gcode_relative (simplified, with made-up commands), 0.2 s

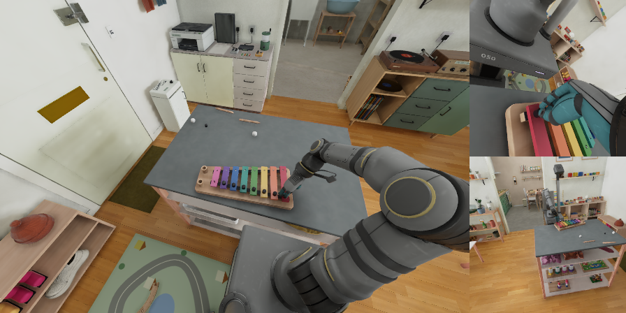R 328 36 82, 0 0 -100, -73 69 0, 0, tips 13 34 103, 18 47 106, 4 46 105. Base. Head 15 52. Camera 27 160 665, 59 17 -79, 26 -97 -1

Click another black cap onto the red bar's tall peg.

G91 G1 X0.4 Y-0.1 Z1.2
M100 (thumb) 0.0 7.0 -2.3
M100 (index) 0.0 -5.7 -1.6
M100 (middle) 0.0 0.1 -1.2
